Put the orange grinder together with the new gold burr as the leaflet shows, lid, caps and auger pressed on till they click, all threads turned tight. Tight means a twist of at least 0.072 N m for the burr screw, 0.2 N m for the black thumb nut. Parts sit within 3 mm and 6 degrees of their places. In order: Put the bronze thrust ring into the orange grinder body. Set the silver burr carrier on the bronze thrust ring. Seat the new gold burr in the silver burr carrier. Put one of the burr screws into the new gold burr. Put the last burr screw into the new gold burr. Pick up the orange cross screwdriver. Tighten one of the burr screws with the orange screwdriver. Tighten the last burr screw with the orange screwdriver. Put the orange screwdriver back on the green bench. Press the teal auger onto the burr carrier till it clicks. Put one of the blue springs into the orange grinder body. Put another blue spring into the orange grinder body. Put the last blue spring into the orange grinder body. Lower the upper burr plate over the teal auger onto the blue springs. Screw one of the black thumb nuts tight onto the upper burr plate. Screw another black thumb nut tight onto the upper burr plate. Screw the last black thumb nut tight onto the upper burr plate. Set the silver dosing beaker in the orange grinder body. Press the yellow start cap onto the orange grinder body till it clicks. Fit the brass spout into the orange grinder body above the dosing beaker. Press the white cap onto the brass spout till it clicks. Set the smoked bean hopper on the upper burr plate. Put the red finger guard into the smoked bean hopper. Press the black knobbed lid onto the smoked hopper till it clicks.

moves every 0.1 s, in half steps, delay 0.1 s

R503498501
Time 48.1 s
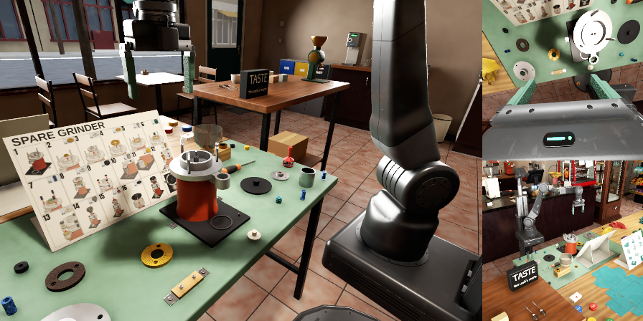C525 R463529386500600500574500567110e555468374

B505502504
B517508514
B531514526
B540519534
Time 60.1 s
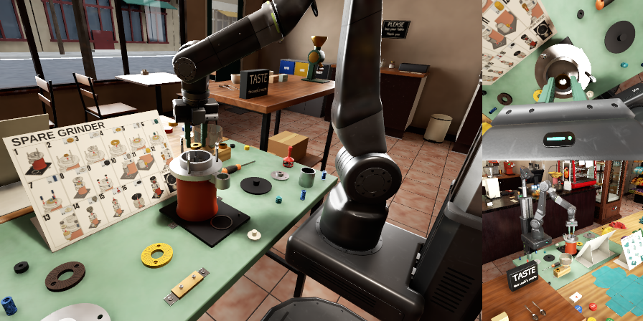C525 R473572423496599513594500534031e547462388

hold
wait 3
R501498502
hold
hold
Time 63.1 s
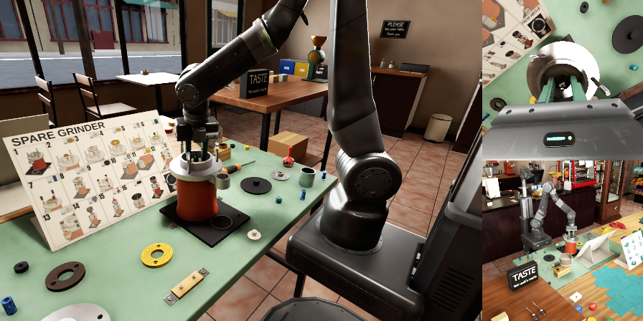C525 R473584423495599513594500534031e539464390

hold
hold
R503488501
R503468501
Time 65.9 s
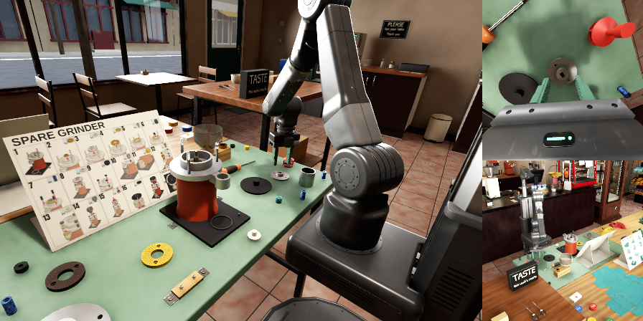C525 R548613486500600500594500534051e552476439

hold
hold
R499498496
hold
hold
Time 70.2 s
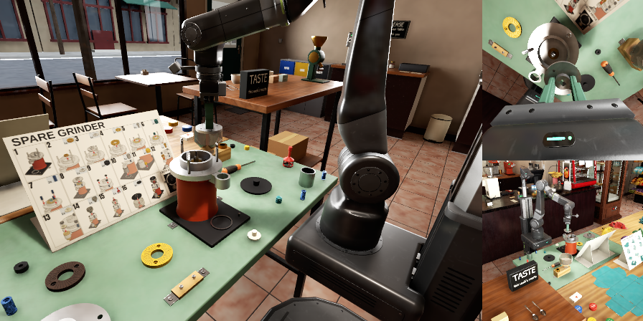C525 R480559427501600500486500599029e555460390

R465558470500480500500
R485554489500490500500
R497536499
hold
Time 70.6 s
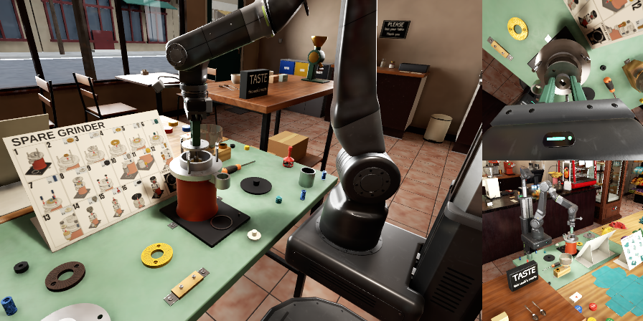C525 R473570422500600500474500596029e546462390

R502502499
hold
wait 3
R503498501
R503498503
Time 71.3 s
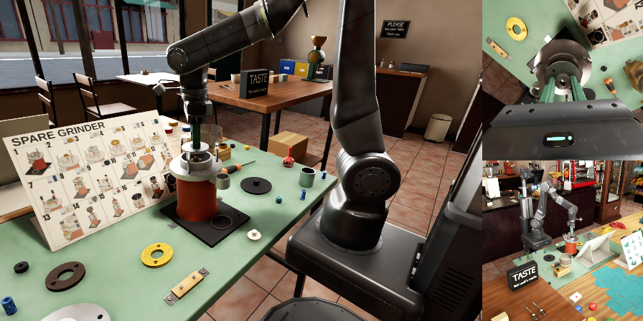C525 R473571422500600500474500596029e545463391

hold
hold
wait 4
R502504499
R502510499500498500500
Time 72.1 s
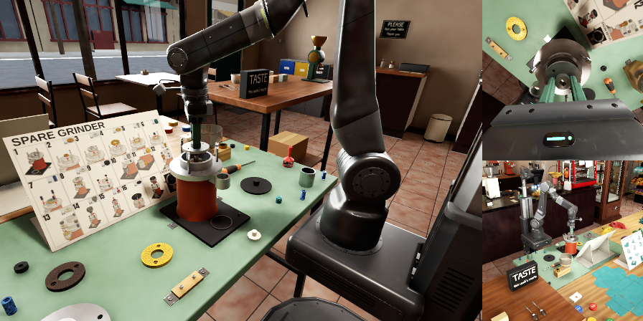C525 R473571422500600500474500597029e545463391

R502512499
R502510499
R502510499
R502512499
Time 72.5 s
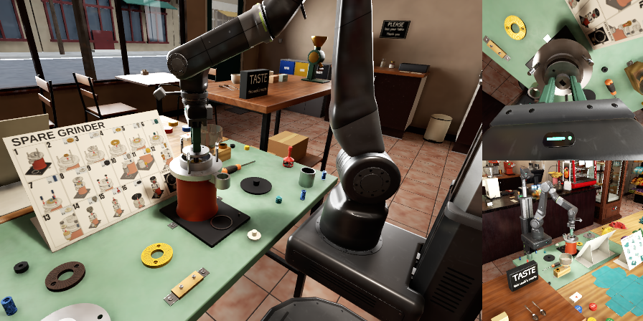C525 R473574422500600500473500596029e543463391

R502518499
R503522501
R503522501
R502518499
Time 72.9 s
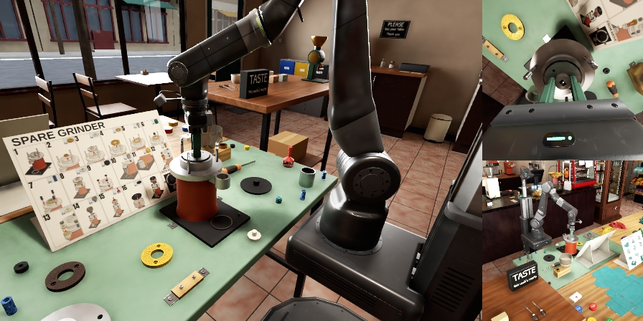C525 R473578422500600500473500596029e541464391

R502512499
R502506499
R503502501
hold
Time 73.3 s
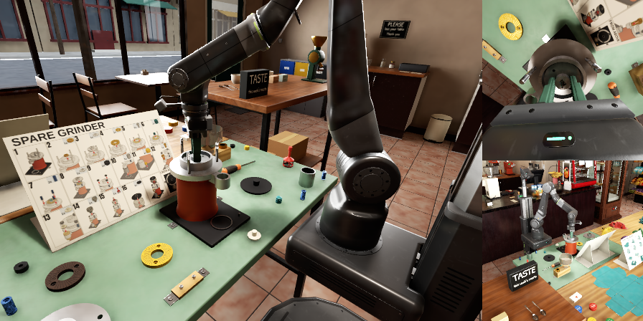C525 R473581422500600500473500596029e539465392

R502500499
hold
R502500499500500500522
hold
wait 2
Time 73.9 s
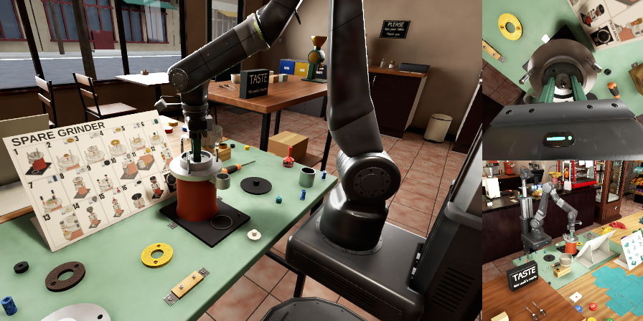C525 R473581422500600500473500596042e539465392

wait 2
R502496499
R502482499
R502462499
R500442496
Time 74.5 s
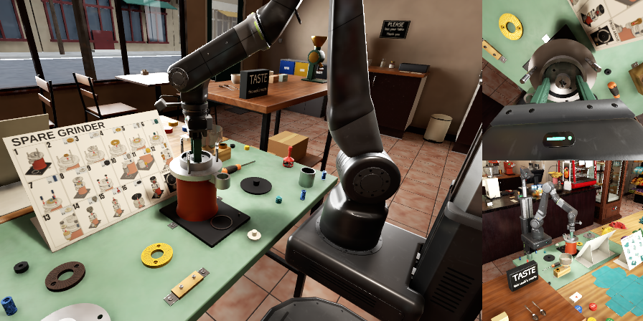C525 R473580422500600500473500596051e540464392

R496430484
R484444452
R471470421
R465508406500504500500
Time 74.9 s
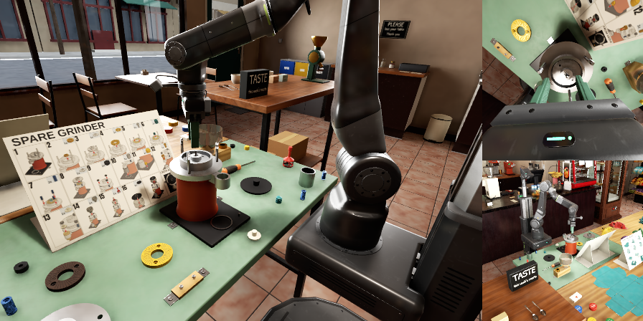C525 R471567417500600500473500596051e546462389

R466540408498508501500
R468562414498512501500
R470574419500514500500
R472582425500514500500
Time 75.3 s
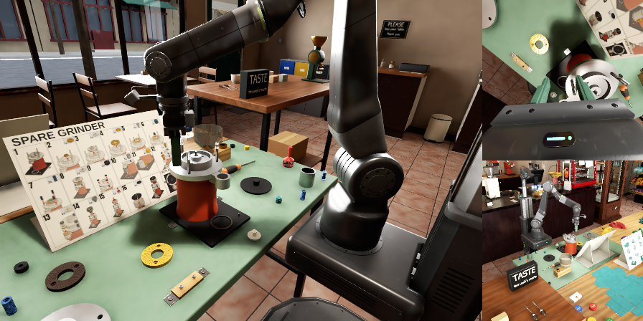C525 R463574397500600500478500598051e540464383

R475588433498514501500
R479594439498512501500
R482596447498510501500
R486598458499506503500
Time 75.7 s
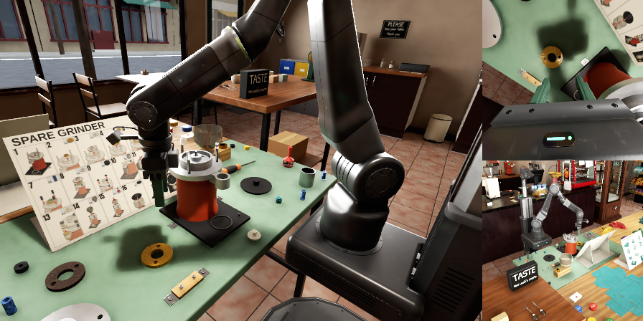C525 R457593382501600500488500599051e525471376

R489594470
R496576482
R499554492
R502526499
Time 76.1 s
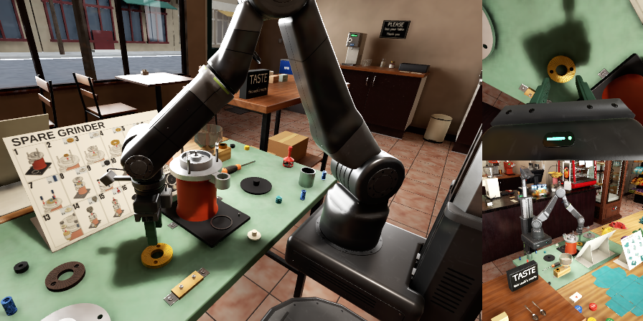C525 R455614374500600500491500600051e510482369

hold
hold
hold
R503500501500500500540
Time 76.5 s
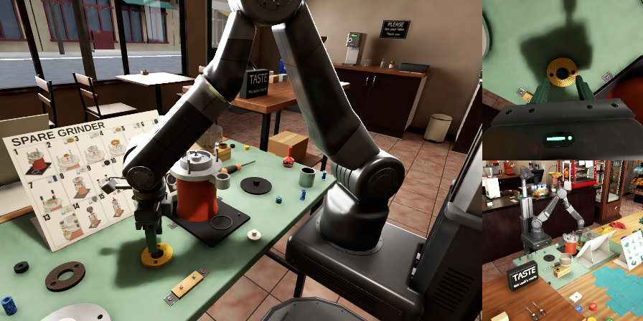C525 R455616374500600500491500600051e509482369

R503500501500500500540
R502498499500500500540
R500498500500500500540
R501498502500500500530
R503498501
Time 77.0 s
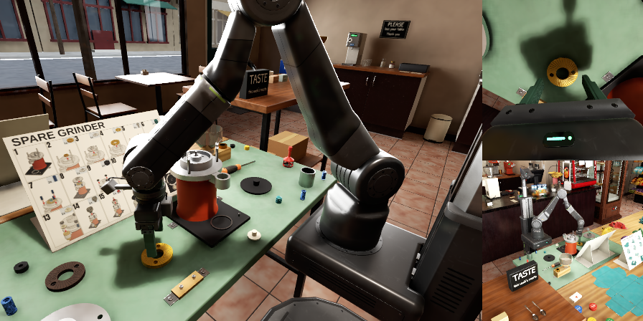C525 R454616374500600500491500600088e509483369

hold
hold
hold
hold
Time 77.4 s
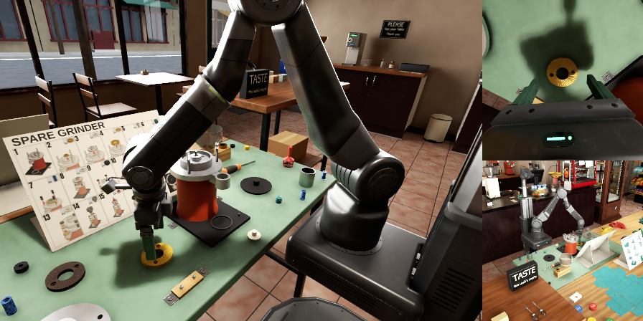C525 R455616374500600500491500600096e509482369

R503504501
R503522501
R502542499
R502546499
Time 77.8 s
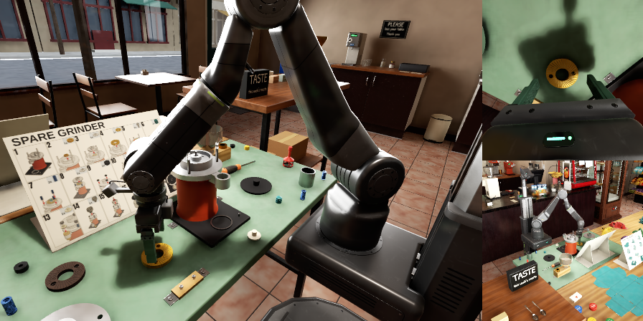C525 R455619374500600500491500600096e508484369

R502538499
R503520501
hold
R503498501500502500500
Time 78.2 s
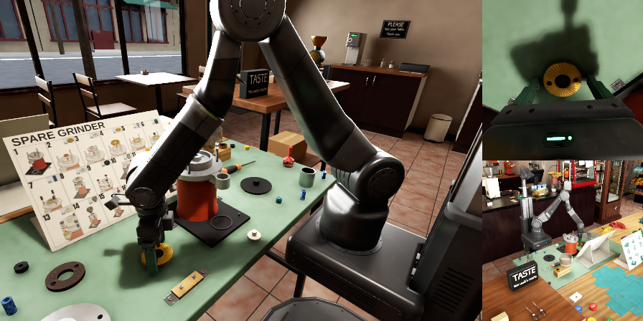C525 R455626374500600500491500600096e503489368

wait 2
R502500499500500500460
R502498499500500500460
R500498500500500500460
hold
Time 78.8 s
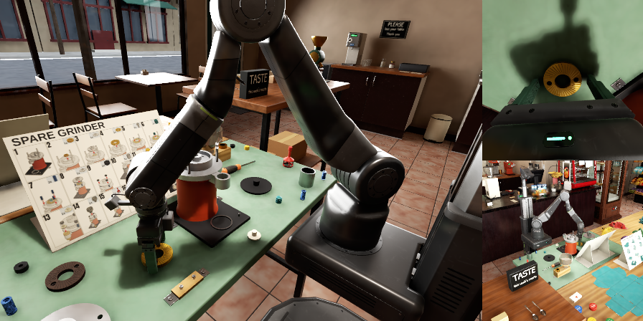C525 R455626374500600500492500600096e503489368

R503500501500500500460
R503498501500500500490
R503496501500500500490
R503480501499500503490
R503458501
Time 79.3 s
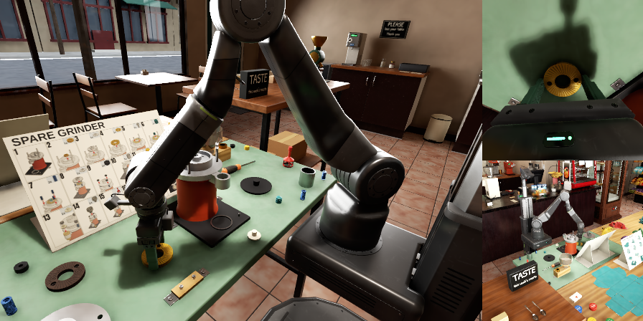C525 R455626374501600500492500600075e503489368

R503432501500506500500
R503412503500514500500
R503398507500520500500
R507390512500524500500
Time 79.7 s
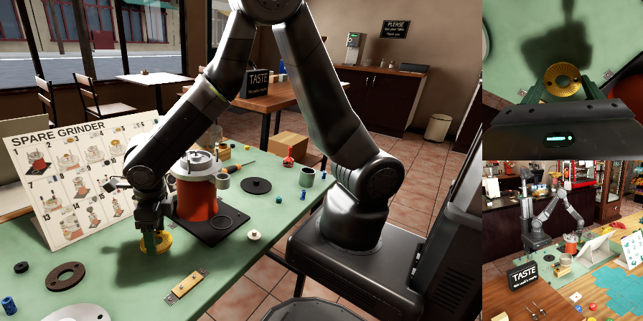C525 R455610375500600500499500600075e515478371

R510388520500528500500
R512390527500530500500
R514394537499532498500
R518398547499534498500
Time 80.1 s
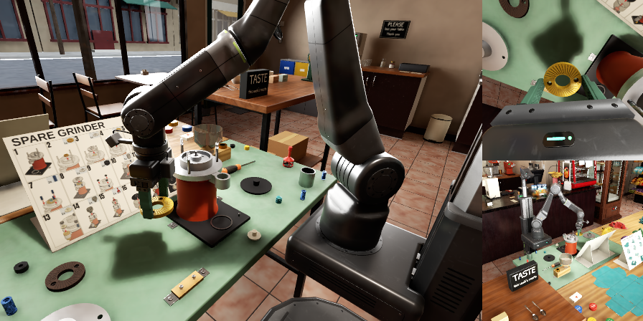C525 R456589379499600500517500598075e527470375

R524408557500534500500
R529418570502534499500
R533434584502532499500
R536450591500532500500
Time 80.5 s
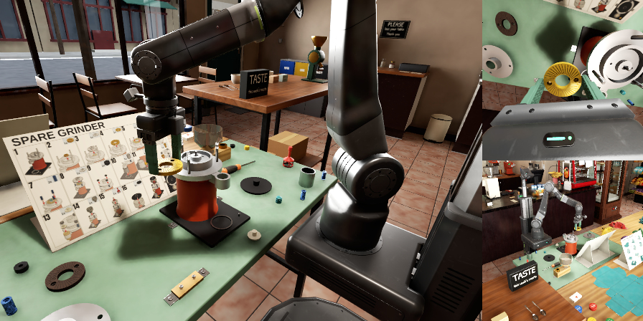C525 R461569391500600500542500591075e541464381

R539472599500530500500
R540494602502528499500
R536518591502524499500
R527534571500518500500
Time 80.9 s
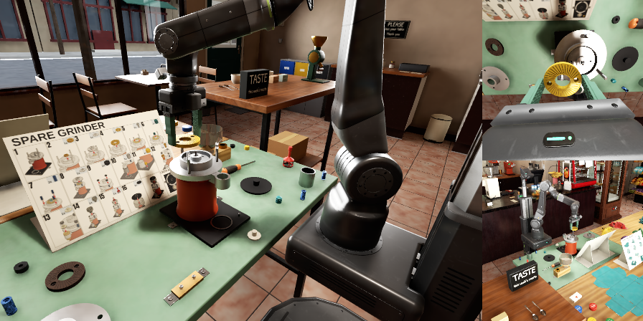C525 R469562412500600500562500579075e548461387

R515542541500510500500
R507538514502504499500
R503522501
hold
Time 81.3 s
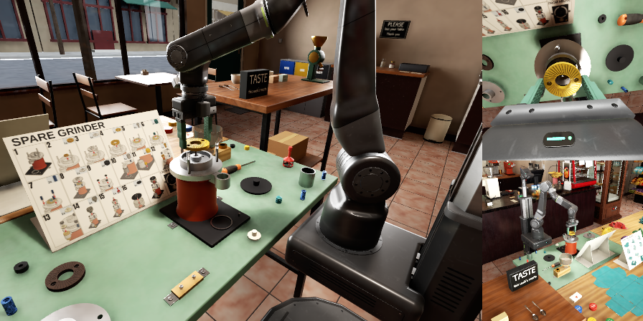C525 R473571422500600500569500572075e545463391

hold
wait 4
R502502499
R502508499
R500510500
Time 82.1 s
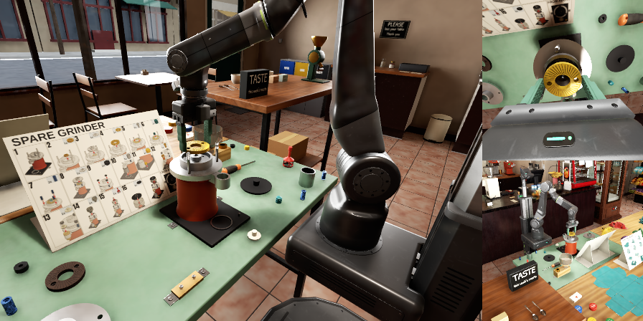C525 R473572422500600500569500573075e544463391

R500510500
R502510499
R502510499
R503514501
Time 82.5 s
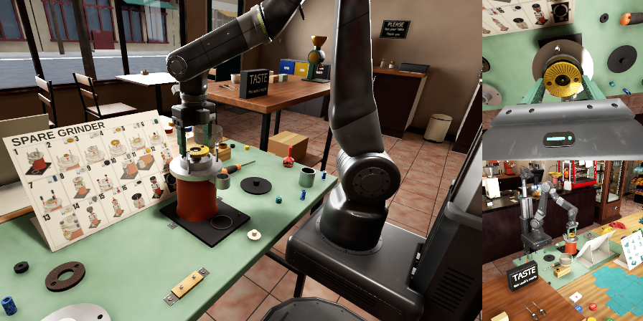C525 R473575422500600500569500573075e542463391

R503516501
R502512499
R502506499
hold
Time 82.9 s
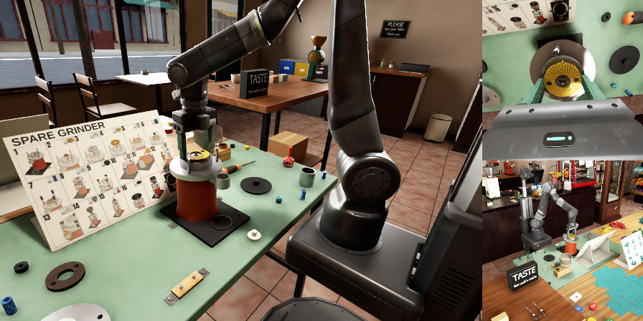C525 R473578422500600500569500573075e540464392

hold
R502498499500500500510
R502498499500500500509
hold
hold
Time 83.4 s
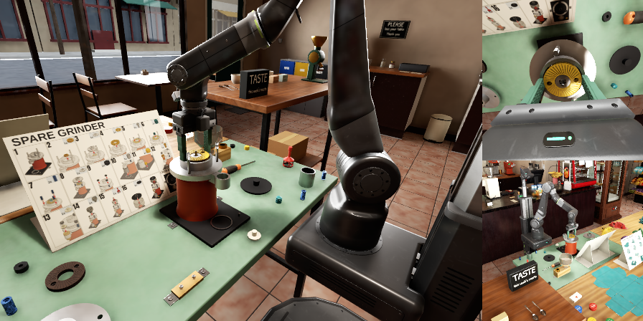C525 R473579422500600500569500573079e540464392

R502496499
R502476499
R504454499
R504436488
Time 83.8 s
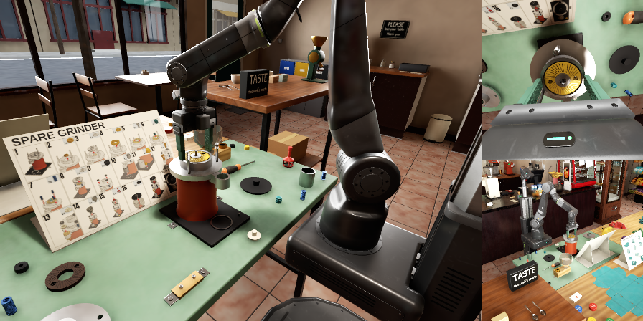C525 R473575422500600500569500573084e543463391

R506434470500502500500
R509476439500504500500
R511526410500506500500
R511554400500508500500
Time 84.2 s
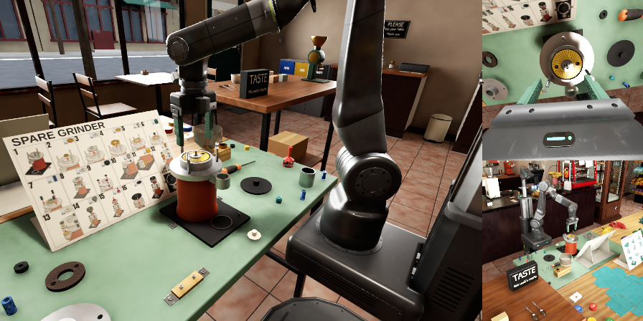C525 R474566415500600500570500571084e549461388

R513562403498508501500
R514566405498508501500
R514568405498508501500
R512570408498510501500
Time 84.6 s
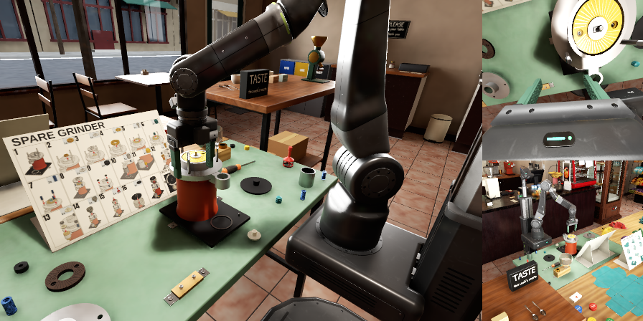C525 R476579393500600500574500567084e547462382

R511570410498510501500
R512574412498508501500
R513576414500508500500
R510576419500508500500
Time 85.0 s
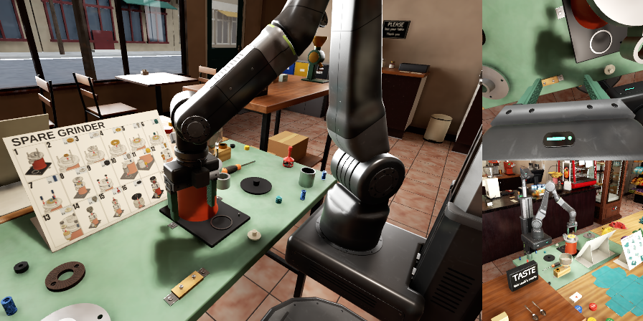C525 R479597371500600500579500561084e535467370

R509574428498506501500
R507562450498504501500
R505546473498504501500
R503526490
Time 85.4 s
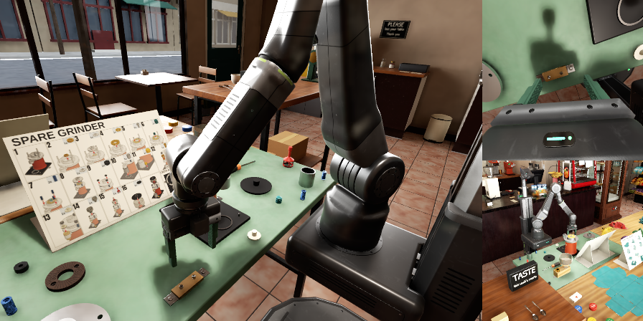C525 R480611358500600501581499558084e527472361

hold
R503500501
hold
hold
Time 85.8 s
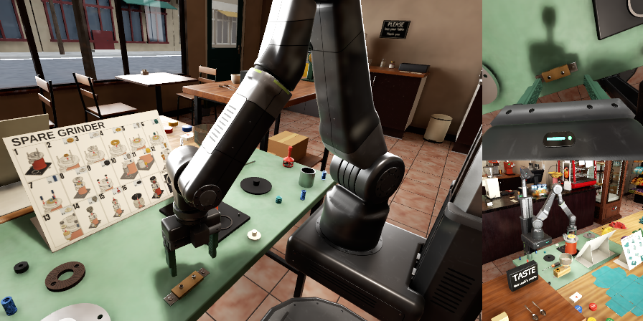C525 R481614356500600500582500557084e525474359

hold
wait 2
R501522502500500500460
R499546503500500500460
R499548503500500500460
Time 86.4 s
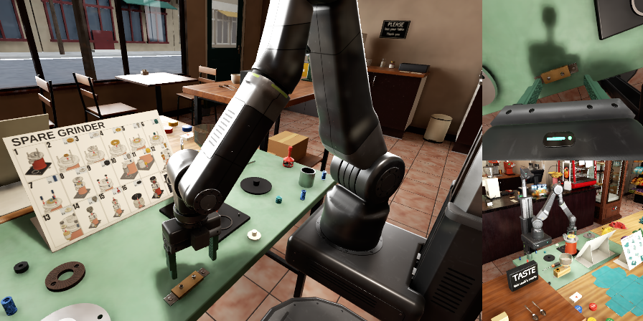C525 R481618357500600500582500557084e523475359

R501536502
R503520503500500500460
R503506501500500500468
hold
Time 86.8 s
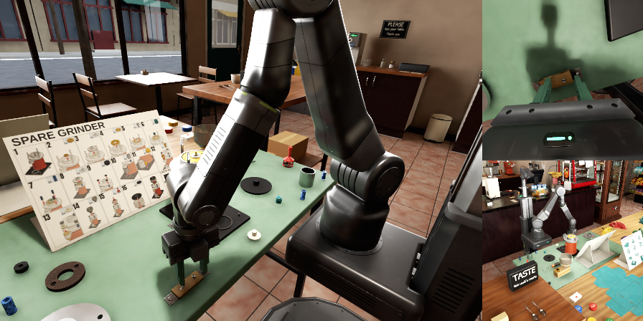C525 R480624356500600500582501557044e517480356

hold
hold
hold
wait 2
R501498502500500500472
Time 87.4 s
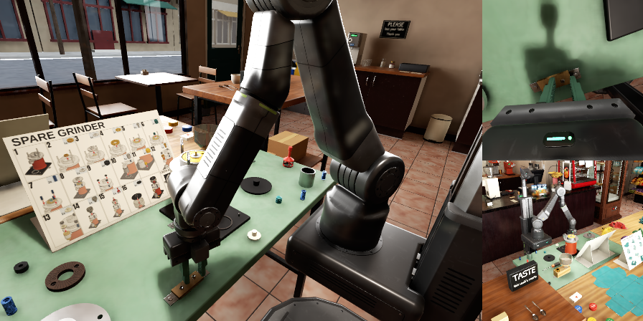C525 R480624357500600500582500557028e516481356

hold
hold
hold
hold
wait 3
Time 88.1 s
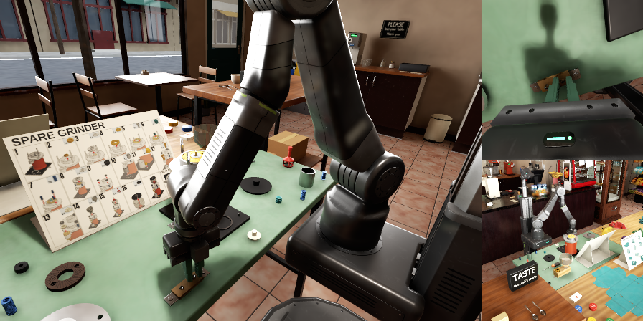C525 R480624357500600500582500557008e516481356

hold
hold
R502490499
R502472499
R501456502
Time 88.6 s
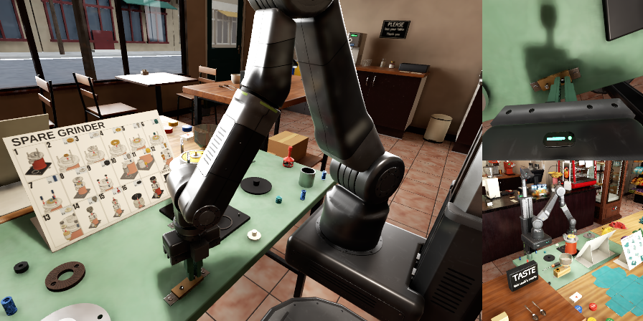C525 R480622357500600500582500557007e519479357

R500448504500504500500
R499436515500514500500
R495418532500526500500
R492406548500536500500
